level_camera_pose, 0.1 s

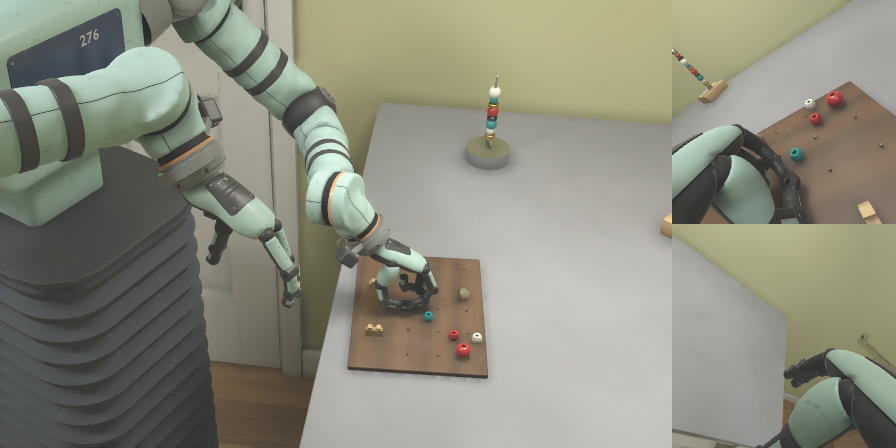R -81 567 680, 0 100 0, 84 0 -55, 81, tips 13 -10 103, 18 89 104, 3 90 105. L 107 857 953, 3 98 -20, -99 0 -16, 7, tips 14 -25 90, 15 -52 92, 6 -38 53. Base. Camera 875, 0 60 80, 100 0 0
R480642420500600500584500445081t500500500i500500500m500500500 L527714488503598480401500484007t500500500i500500500m500500500 B500500500

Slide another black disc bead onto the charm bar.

L529709493504598480401501486005t500499499i500502499m500500503
